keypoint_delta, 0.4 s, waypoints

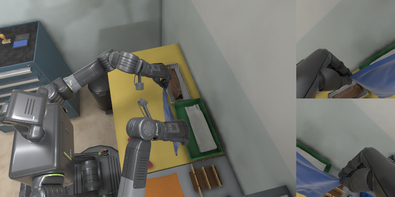R 78 711 263, 17 98 4, 96 -17 21, 0, tips 14 40 125, 22 50 126, 3 48 125, -12 47 122, -28 49 109. L 29 711 495, 17 98 3, -96 17 -21, 0, tips 14 -43 125, 22 -52 126, 4 -50 126, -13 -47 122, -28 -49 109. Base. Camera 1037, -5 86 52, 100 6 0

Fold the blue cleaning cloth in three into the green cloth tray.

R508510503495501498504499500t503517494i498490496m500496498r500501500l500501500 L507510502497501499505500501t502481493i497512495m500505497l501500500 B500500500
